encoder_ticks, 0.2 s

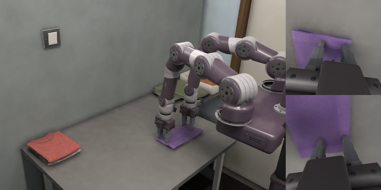R joints -12 72 7 91 0 11 -77, 445 -105 801, -1 0 -100, 100 -2 -1, 40. L joints -14 75 1 92 0 12 102, 456 89 803, 0 0 -100, 100 -3 0, 40. Torso joints 816. Base. Camera -354 1119 1667, 62 -66 -43, -72 -69 2
1909,2862,2133,3083,2052,2169,1174,40,1886,2903,2057,3097,2052,2180,3212,40,816,0,0,2048

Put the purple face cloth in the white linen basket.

1908,2863,2135,3084,2044,2159,1182,43,1886,2904,2057,3095,2053,2181,3211,43,816,0,0,2048
